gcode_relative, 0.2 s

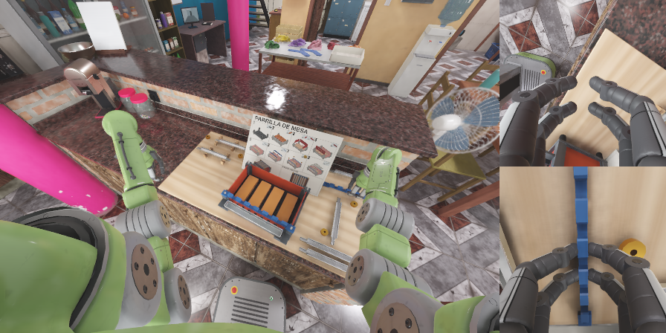R 608 -419 954, 0 0 -100, -97 26 0, 5, tips 18 -10 146, 18 11 146, -18 11 145, -18 -10 146. L 444 462 1113, 0 0 -100, 97 24 0, 13, tips 19 15 146, 18 -15 146, -18 -15 147, -18 15 146. Base. Camera 110 12 1673, 62 11 -78, 17 -99 0

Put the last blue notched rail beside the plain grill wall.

T1 G91 G1 X-1.9 Y-0.6 Z16.7 A0.0 B0.0 C0.0 S0.0
T2 G91 G1 X0.0 Y0.0 Z0.0 A0.0 B0.0 C0.0 S13.1
